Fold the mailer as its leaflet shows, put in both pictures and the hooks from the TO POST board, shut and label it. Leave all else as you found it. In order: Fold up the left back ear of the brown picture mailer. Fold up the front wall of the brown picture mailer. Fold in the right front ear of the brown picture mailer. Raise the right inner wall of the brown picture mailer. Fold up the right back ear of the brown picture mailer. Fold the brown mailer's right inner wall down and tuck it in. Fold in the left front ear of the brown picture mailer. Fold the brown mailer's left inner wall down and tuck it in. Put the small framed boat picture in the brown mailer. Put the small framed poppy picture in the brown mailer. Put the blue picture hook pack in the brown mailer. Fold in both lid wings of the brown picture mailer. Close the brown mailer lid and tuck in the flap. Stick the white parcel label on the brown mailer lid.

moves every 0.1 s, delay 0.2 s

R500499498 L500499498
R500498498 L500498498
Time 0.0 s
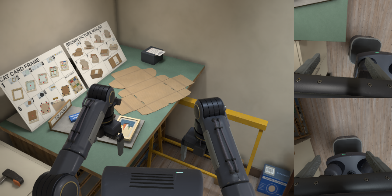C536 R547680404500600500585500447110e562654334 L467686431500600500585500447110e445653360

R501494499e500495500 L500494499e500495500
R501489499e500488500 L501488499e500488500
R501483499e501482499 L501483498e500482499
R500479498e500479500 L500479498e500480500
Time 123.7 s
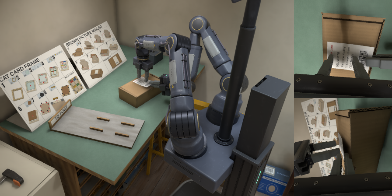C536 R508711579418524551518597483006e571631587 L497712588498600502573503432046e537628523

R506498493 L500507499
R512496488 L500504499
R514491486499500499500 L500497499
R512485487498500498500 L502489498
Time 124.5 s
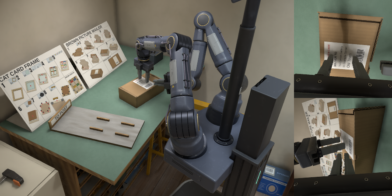C536 R514704573419530550522595479006e579621582 L501711586498600503573504432046e540625521

L502511497500500500500
L500512499
L500507498
L501505498
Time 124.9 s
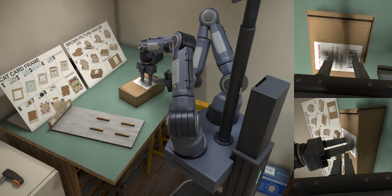C536 R514703573419530550523595479006e581620581 L502715584497600503573504432046e541625521

hold
hold
R503497503499500500540 L500496498
R507494507499500499540 L500486498
R512491512498500498540 L498471496502500500500
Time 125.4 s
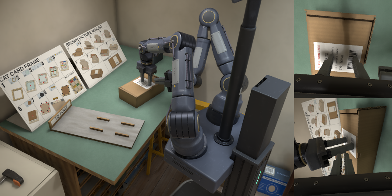C536 R514703573419530550523595479006e582619582 L502715584498600503573504432046e541625520

R516489516497500497540 L494463491504500499540
R520486521497500496540 L485466481507501496540e489476474
R521485524497500496540 L477473472510501494540e482473468
R522485524496500496540 L473477467512501493540
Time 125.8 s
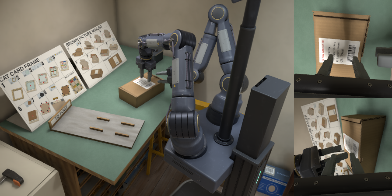C536 R520699579420535549526593475048e600611577 L500703582499600506573505432046e539617513

R522484525496500496531 L472479467512501493540
R522484524497500496500 L473480467512501493500
R522485524497500496500 L474480467512501493500
R520487521496500496500 L474480468512501493500e476488464
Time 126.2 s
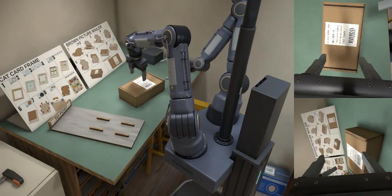C536 R529692590422542547531591471100e622603562 L489694569509597523573509432088e528607496

R517490517497500497500 L477482472510501494500
R513492514498500498500 L482486479508501496500
R509494509499500498500 L488491485505501497500
R505496504 L495495492
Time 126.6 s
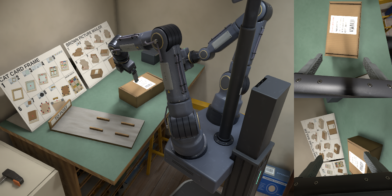C536 R537688599424548545535587467100e629601550 L478686556519591538573513433100e519603482

hold
hold
hold
hold
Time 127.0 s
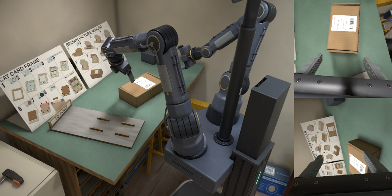C536 R539687601425549545537587466100e630601549 L476684554521589540572514432100e517602481

hold
hold
L501500499
hold
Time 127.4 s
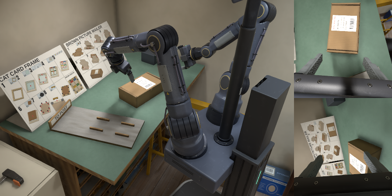C536 R539686601425549545536587466100e630601549 L476684554521589540572514432100e518602481

hold
hold
hold
hold
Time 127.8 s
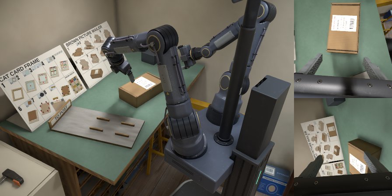C536 R539686601425549545536587466100e630601549 L476684554521589540572514432100e518602481

done
